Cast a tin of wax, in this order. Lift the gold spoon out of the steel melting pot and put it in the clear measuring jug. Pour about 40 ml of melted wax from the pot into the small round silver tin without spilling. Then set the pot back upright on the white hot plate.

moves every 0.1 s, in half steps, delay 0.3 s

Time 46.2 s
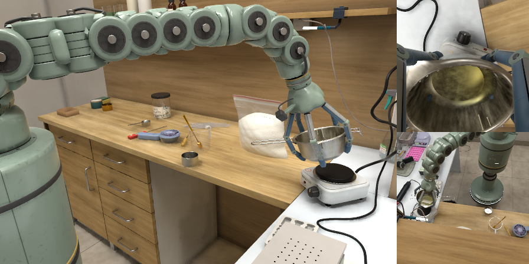C520 R577590441538593504530484594104t500439691i549484692m531543690r464549690l442481691e498507423

R445496534486474505500
R443498538486472505500
R440498537485470503500
R439500538483470504500
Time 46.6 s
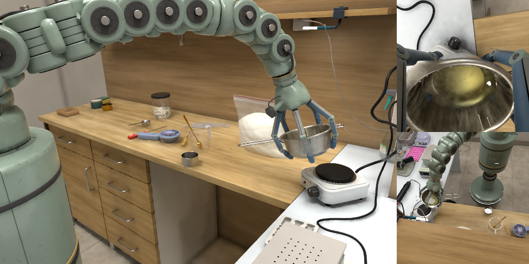C520 R566591447535594502513494599104t500439691i549484692m531543690r464549690l442481691e494499428

R443498538485470506500
R442498539485470506500
R442498539486472505500
R441498541486472505500
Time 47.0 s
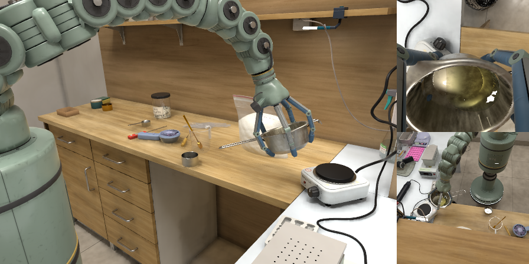C520 R555590454533594499493504600104t500439691i549484692m531543690r464549690l442481691e486493435

R439498538485470506500
R440498540483470504500
R442498539483470504500
R440502537485470506500
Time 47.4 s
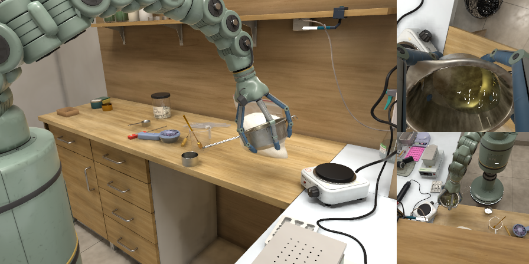C520 R543591462531595496472513595104t500439691i549484692m531543690r464549690l442481691e479489443

R440504537486472505500
R440508537485472503500
R440512540485470503500
R441520541483470504500
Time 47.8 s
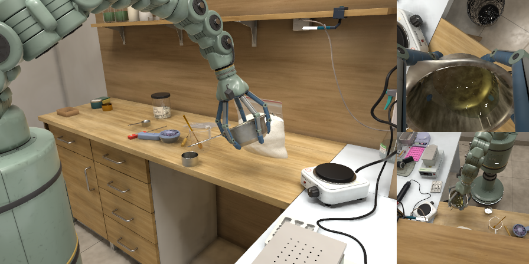C520 R529591471530595491450524583104t500439691i549484692m531543690r464549690l442481691e470488452

R440528540485472506500
R442536539486472505500
R445540536488472504500
R453540531490476502500
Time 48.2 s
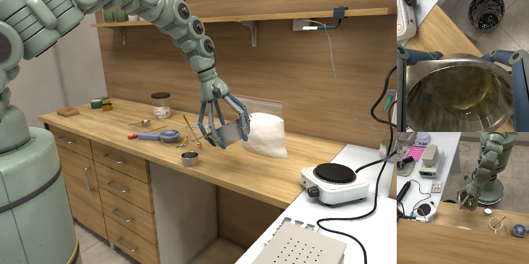C520 R518595478530594487435530569104t500439691i549484692m531543690r464549690l442481691e462490460

R461538525491482504500
R471530518492486503500e488532511
R481522511496490501500
R490510502
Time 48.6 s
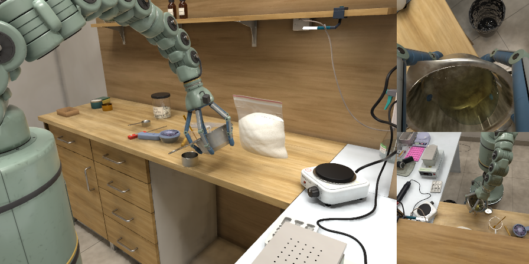C520 R507605485531594484422534553104t500439691i549484692m531543690r464549690l442481691e456497467

hold
hold
hold
hold
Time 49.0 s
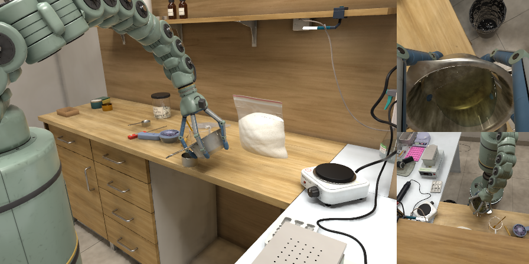C520 R505607486531594484421535550104t500439691i549484692m531543690r464549690l442481691e454500468

hold
hold
hold
hold
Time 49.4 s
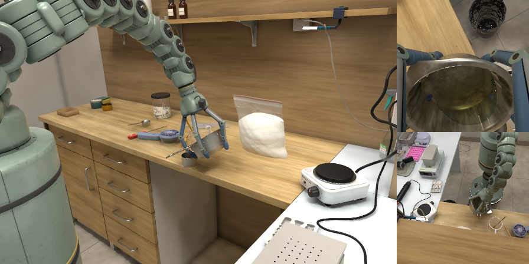C520 R505607486531594484421535550104t500439691i549484692m531543690r464549690l442481691e454500468

hold
hold
hold
hold
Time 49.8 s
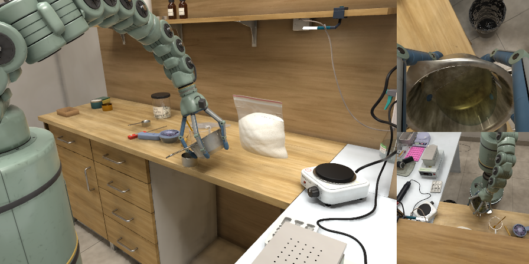C520 R505607486531594484421535550104t500439691i549484692m531543690r464549690l442481691e454500468

hold
hold
hold
hold
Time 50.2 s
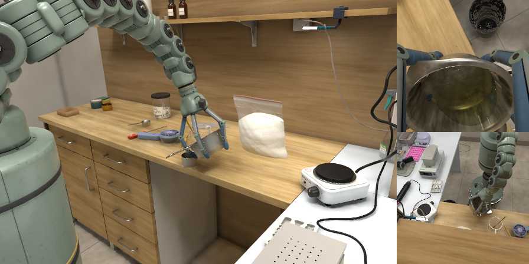C520 R505607486531594484421535550104t500439691i549484692m531543690r464549690l442481691e454500468

hold
hold
hold
R490500507498500497500
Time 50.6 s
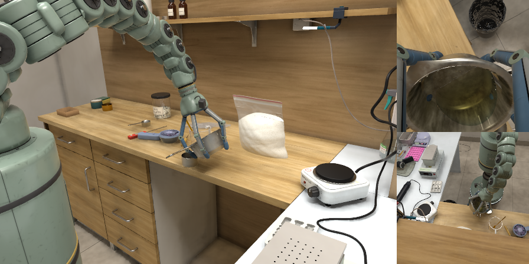C520 R505607486531594484421535550104t500439691i549484692m531543690r464549690l442481691e454500468

R480502514494500492500
R477502519493500490500
R482500515493500490500
R488500511493498490500
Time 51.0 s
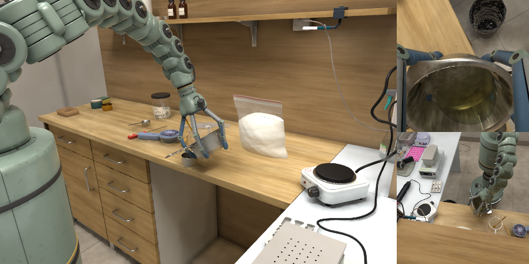C520 R503607488534592481422539549104t500439691i549484692m531543690r464549690l442481691e452501470

R492500506494500492500
R497500502495500493500
R498498501497500495500
R498500501497500495500
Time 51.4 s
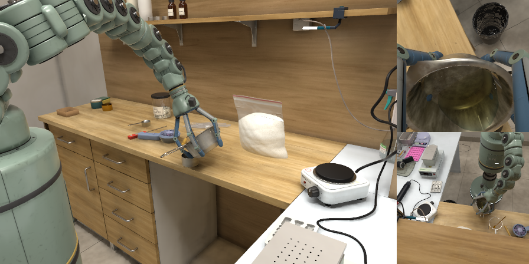C520 R501607489540589477425546547104t500439691i549484692m531543690r464549690l442481691e447504473

R498500501497500495500
R497500502497500495500
R498496501498500494500
R498498501498500494500
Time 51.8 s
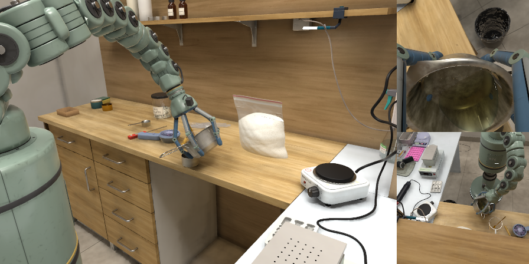C520 R501607490543587475426550546104t500439691i549484692m531543690r464549690l442481691e445506474

R498498501497500495500
R498498501495500496500
R497498500497500495500
R497500502
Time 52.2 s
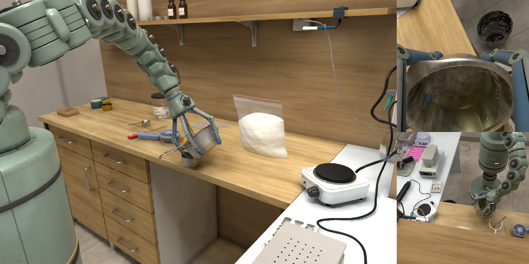C520 R501607490547585474428553545104t500439691i549484692m531543690r464549690l442481691e444507475

R497500502498500497500
R497500502497500495500
R498500504497500495500
R497500502497500495500
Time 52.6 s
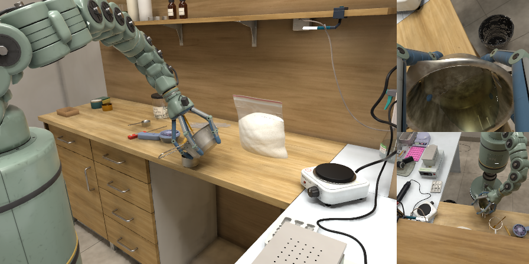C520 R500606489549582471430557543104t500439691i549484692m531543690r464549690l442481691e443509476

R498498501497500495500
R497498500497500495500
R500498500497500495500
hold
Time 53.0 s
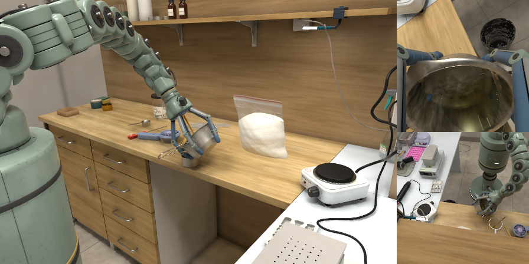C520 R500606490552580469432560542104t500439691i549484692m531543690r464549690l442481691e441511477

hold
hold
hold
hold
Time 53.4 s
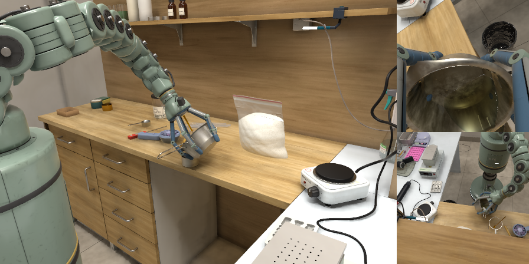C520 R500606490554578468433562541104t500439691i549484692m531543690r464549690l442481691e441512478

hold
hold
hold
hold
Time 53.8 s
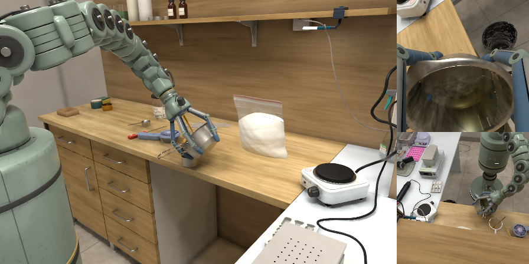C520 R500606490554578468433562541104t500439691i549484692m531543690r464549690l442481691e441512478

hold
hold
hold
hold
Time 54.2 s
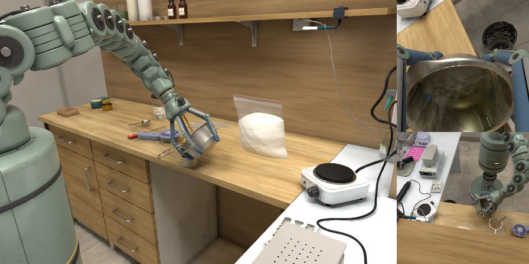C520 R500606490554578468433562541104t500439691i549484692m531543690r464549690l442481691e441512478

hold
hold
hold
hold
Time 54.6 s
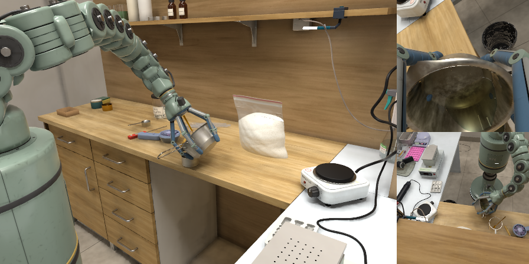C520 R500606490554578468433562541104t500439691i549484692m531543690r464549690l442481691e441512478

hold
hold
hold
R500500500502500503500
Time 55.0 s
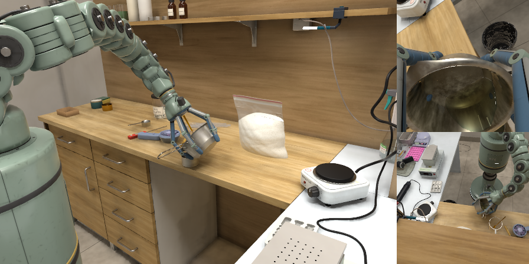C520 R500606490554578468433562541104t500439691i549484692m531543690r464549690l442481691e441512478

R502500499505500507500
R502498496507500510500
R504498495508500511500
R505500497510500515500
